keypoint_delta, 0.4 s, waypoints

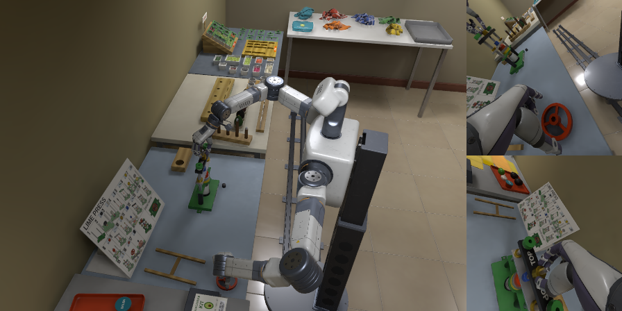R -121 1061 1368, 0 100 0, -86 0 -51, 21, tips 15 28 124, 24 64 126, 6 65 126, -10 40 66, -22 39 60. L -1 1273 875, 0 100 0, 3 0 -100, 69, tips 15 11 123, 15 -104 124, 6 -44 74, -10 -40 66, -22 -39 59. Base. Camera 2088, 1 62 79, 100 -2 0

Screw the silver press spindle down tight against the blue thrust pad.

R500500500482501490519501512t502520493i498487496m499488495r500500496l501501497 L500500500500500505500500496t500499500i500500500m500500500r500500500l500500500 B500500500
